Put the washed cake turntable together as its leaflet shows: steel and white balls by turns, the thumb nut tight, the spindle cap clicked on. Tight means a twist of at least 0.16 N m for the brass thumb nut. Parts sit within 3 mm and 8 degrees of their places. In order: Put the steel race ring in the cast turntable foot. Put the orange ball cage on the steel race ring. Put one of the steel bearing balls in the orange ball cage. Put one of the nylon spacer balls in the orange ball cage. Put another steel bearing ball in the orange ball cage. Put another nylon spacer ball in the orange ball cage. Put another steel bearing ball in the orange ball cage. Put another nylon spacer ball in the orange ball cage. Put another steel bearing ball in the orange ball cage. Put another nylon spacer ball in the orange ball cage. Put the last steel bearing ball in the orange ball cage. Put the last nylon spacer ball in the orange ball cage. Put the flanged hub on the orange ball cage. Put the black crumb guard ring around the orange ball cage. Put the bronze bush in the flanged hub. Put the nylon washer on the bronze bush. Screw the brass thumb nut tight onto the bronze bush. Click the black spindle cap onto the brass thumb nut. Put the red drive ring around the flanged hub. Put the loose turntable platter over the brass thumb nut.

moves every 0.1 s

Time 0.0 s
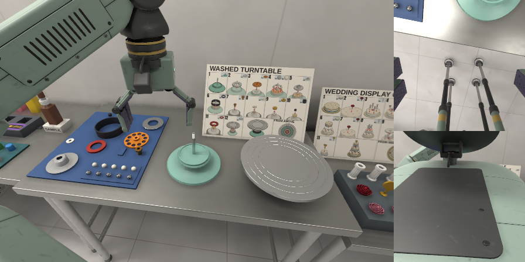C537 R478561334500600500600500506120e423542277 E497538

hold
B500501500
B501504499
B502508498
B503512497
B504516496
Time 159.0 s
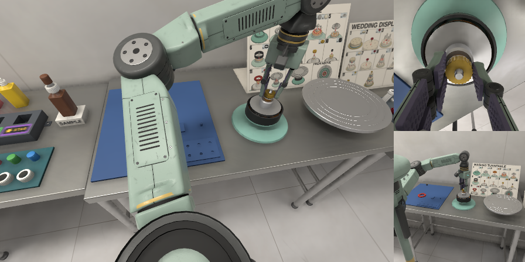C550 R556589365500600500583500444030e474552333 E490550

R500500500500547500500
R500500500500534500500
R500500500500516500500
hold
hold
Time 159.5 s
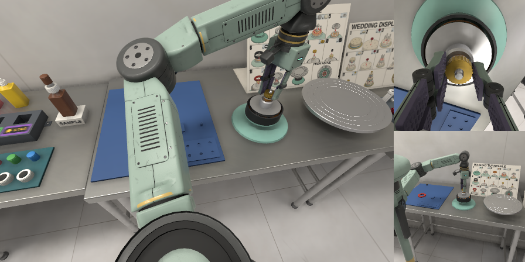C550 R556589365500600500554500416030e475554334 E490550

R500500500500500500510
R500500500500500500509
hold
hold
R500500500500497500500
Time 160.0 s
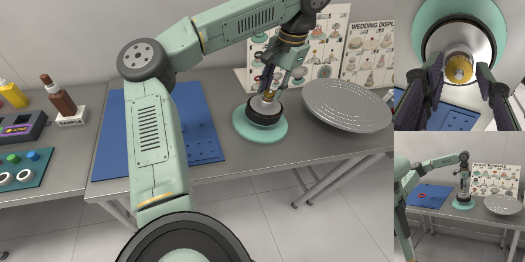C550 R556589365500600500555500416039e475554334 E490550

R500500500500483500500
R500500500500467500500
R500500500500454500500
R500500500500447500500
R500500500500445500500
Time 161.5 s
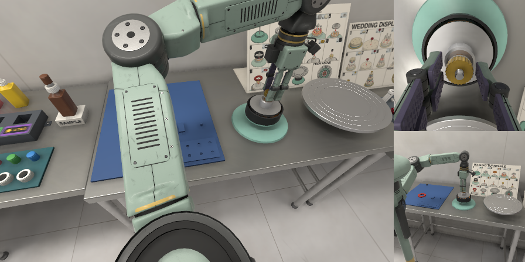C550 R556589365500600500475500597039e474543330 E490550

R500500500500445500500e500497499
R500500500500445500500e500501501
R500500500500444500500
R500500500500446500500e500502500
R500499500500446500500e500501500
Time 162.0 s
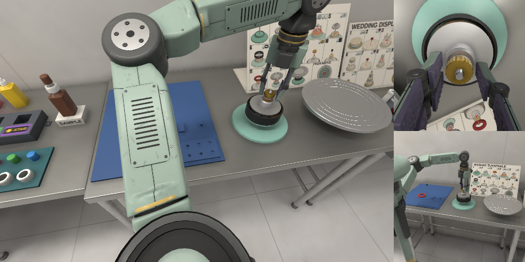C550 R556589365500600500404500528039e474542329 E490550

R500500500500445500500e500502501
R500500500500445500500e500500500
R500500500500445500500e500498499
R500500500500446500500e500501501
R500500500500446500500
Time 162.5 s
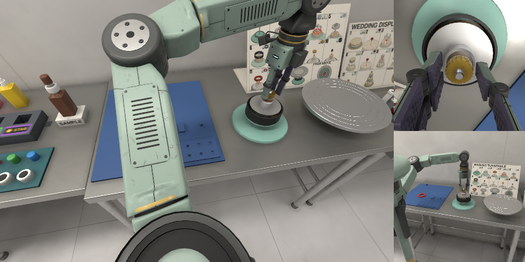C550 R556589365500600500426500432039e474543329 E490550

R500501500500447500500e500502501
R500500500500450500500e500503501
R500500500500458500500
R500500500500476500500
R500499500500492500500
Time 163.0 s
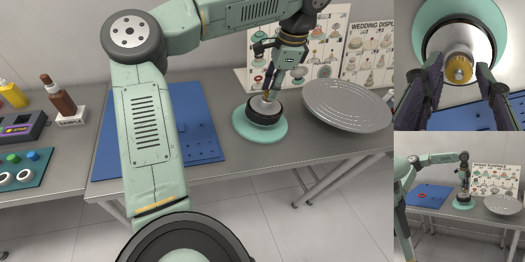C550 R556589365500600500488500401039e474541329 E490550

hold
hold
R500500500500500500484
hold
hold
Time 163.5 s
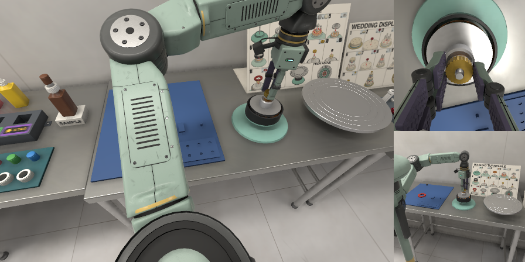C550 R556589365500600500488500401031e474541329 E490550

hold
hold
hold
R500500500500500500490
hold
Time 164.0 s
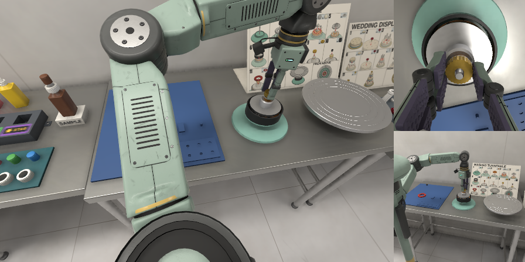C550 R556589365500600500488500401030e474541329 E490550

R500500500500503500500
R500500500500517500500
R500500500500532500500
R500500500500544500500
R500500500500550500500
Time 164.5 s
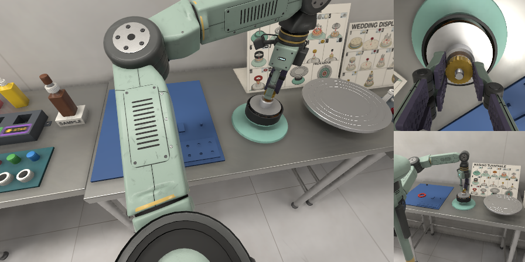C550 R556589365500600500440500420030e474544330 E490550

R500500500500552500500e500517507
R500500500500553500500
R500500500500553500500
R500500500500552500500
R500500500500552500500
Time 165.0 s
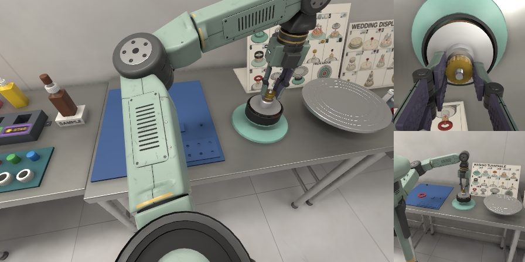C550 R556589365500600500400500506030e474551333 E490550

R500501500500553500500e500499500
R500501500500553500500
R500501500500552500500e501502501
R500500500500553500500e500497499
R500500500500554500500
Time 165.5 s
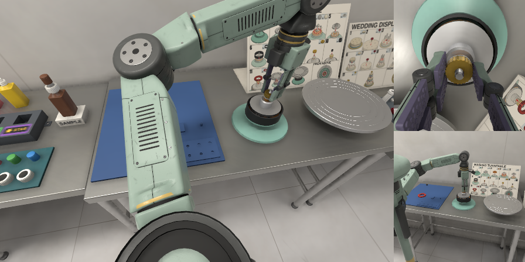C550 R556589365500600500443500582030e474552333 E490550

R500500500500553500500e501503501
R500500500500552500500e499496498
R500500500500553500500
R500500500500553500500
R500500500500553500500e500498499
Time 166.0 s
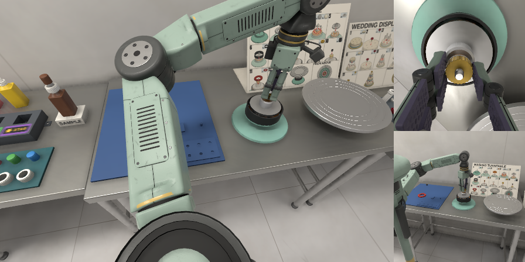C550 R556589365500600500546500589030e475553334 E490550

R500500500500554500500
R500500500500553500500
R500500500500554500500e499497499
R500500500500552500500
R500500500500552500500
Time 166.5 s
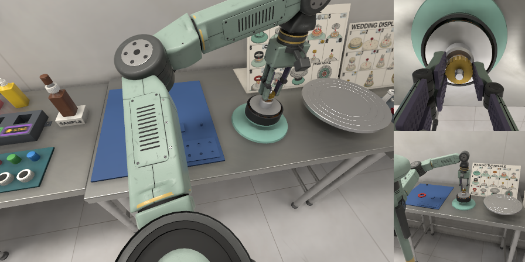C550 R556589365500600500599500510030e475552334 E490550

R500500500500546500500e499498499
R500500500501541500500e497491496
R500500500500534500500
R500500500500529500500
R500500500500525500500
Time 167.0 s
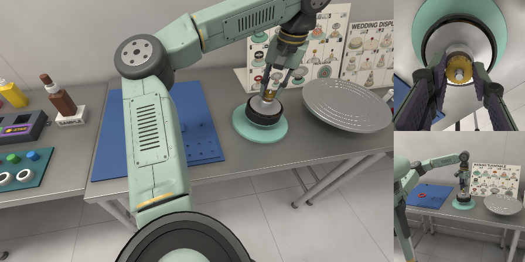C550 R556589365500600500584500446030e475552333 E490550

R500500500500520500500
R500500500500512500500
hold
hold
R499500500500501500510
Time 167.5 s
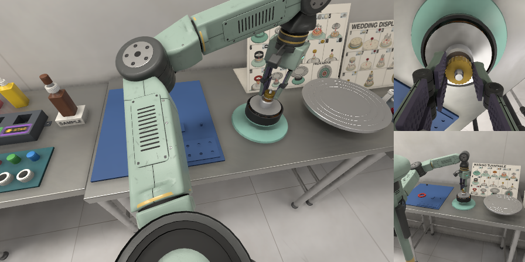C550 R556589365500600500576500435030e475553334 E490550

hold
hold
hold
R501498500
R501488500
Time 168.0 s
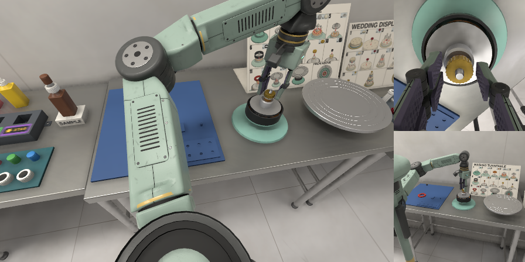C550 R556589365500600500576500435040e475553334 E490550

R499477500
R493477502500498500500
R484484505500495500500
R470494510500492500500
R458501514500489500500
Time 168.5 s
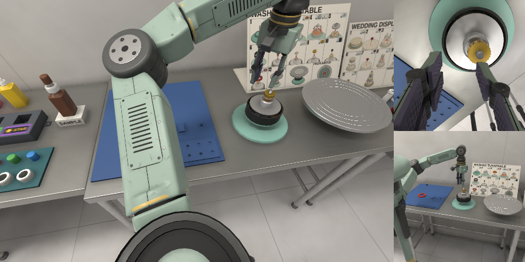C550 R549580367500600500580500440040e471549331 E490550

R451506516500487500500
R449509517500487500500
R448510517500486500500
R449509517500486501500e470496482
R449510517500487501500e472490479
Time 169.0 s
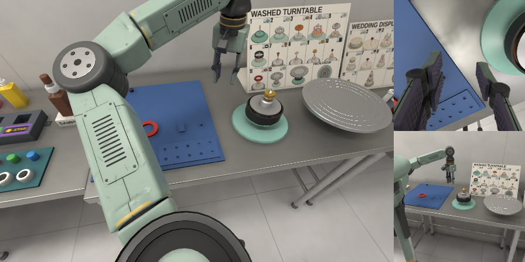C550 R519585377500600500593500464040e453551324 E490550

R449509517500487500500e475495482
R448510517500486500500
R448510517500486500500
R449510517500486501500
R449509517500487501500
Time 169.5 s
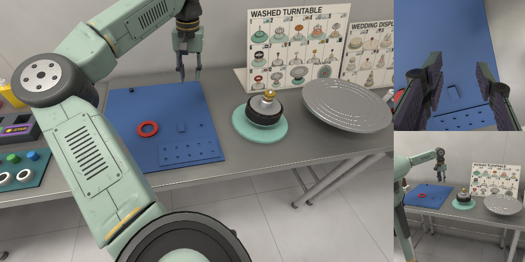C550 R490590386500600500599500489040e440552316 E490550

R449509517500487500500
R449510517500486500500
R450510517500486501500
R449509517501486501500
R448509517501487501500
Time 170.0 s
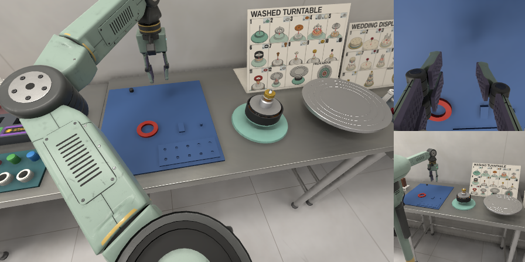C550 R462596395500600500599500515040e435556312 E490550

R448510517501487500500
R450510517500486500500
R450510517500486501500
R455511516501488501500
R462514513501490501500
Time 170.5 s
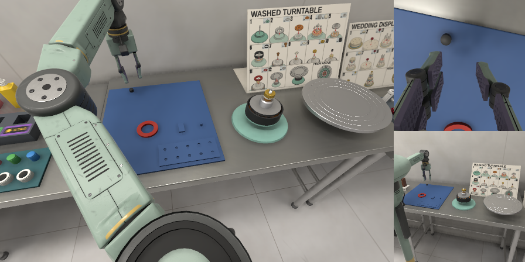C550 R436601404501600500592499538040e437559315 E490550

R476518509500494501500
R489520505500497501500
R498512503501499501500
R500504500
hold
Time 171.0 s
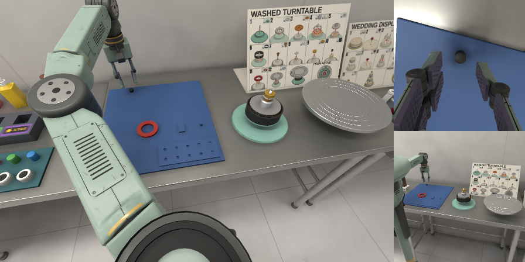C550 R431608406500600500590500543040e438563317 E490550

hold
hold
hold
R500510501500500500490
R500520502
R500523502
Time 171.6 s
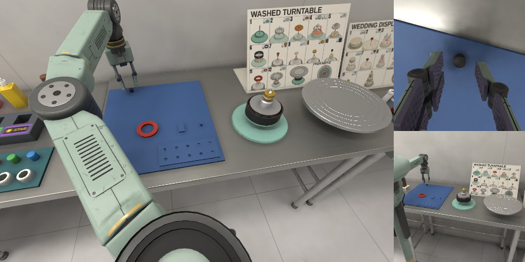C550 R431612406500600500590500543035e437565317 E490550

R500519501
R500512500
hold
hold
hold
